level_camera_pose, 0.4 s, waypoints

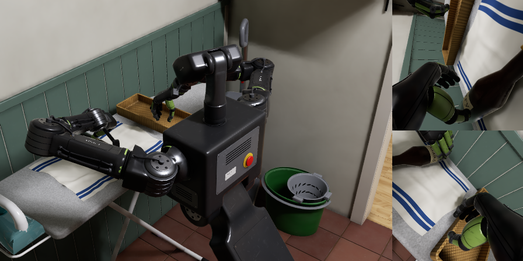R -127 970 1559, 0 100 -1, -94 1 34, 32, tips 16 26 124, 21 71 125, 4 75 125, -12 75 122, -28 77 110. L -362 985 1470, -51 77 38, -57 2 -82, 60, tips 15 -9 124, 21 -85 125, 4 -85 125, -13 -85 122, -28 -84 110. Base. Camera 1947, 0 55 83, 100 0 0
R468743640500600499406501534032t500500500i500500500m500500500r500500500l500500500 L410746617449577538443502418060t500500500i500500500m500500500r500500500l500500500 B500500500

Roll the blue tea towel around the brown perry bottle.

R466746638501600499404501530039t500494501i500504500 L411745628459589520476511404044t500493500i500509500m500510500r500510500l500507500
